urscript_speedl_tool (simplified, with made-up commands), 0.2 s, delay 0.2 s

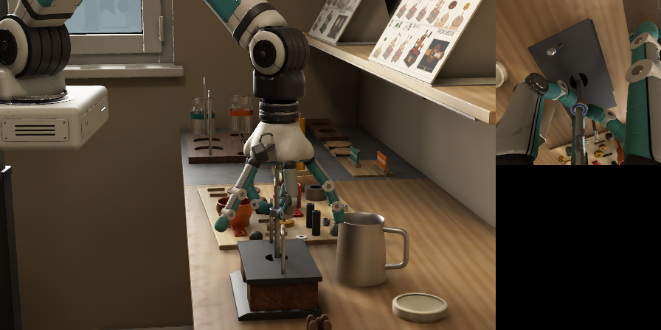R 44 355 1196, -1 100 -1, -31 0 95, 17, tips 0 -17 132, 100 -33 140, 10 14 132, -9 12 132, -89 -29 145. Base. Camera 488, 0 22 97, 100 1 0

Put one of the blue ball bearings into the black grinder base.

speedl(in_tool([0.000, 0.000, 0.000, 0.00, 0.00, 0.00]), a=5)
rq_move(252)
set_thumb([0.000, -0.012, 0.004])
set_index([0.000, 0.000, 0.000])
set_middle([0.003, 0.010, 0.003])
set_ring([0.000, 0.000, 0.000])
set_little([0.000, 0.000, 0.000])
set_base([0.000, 0.000, 0.00])
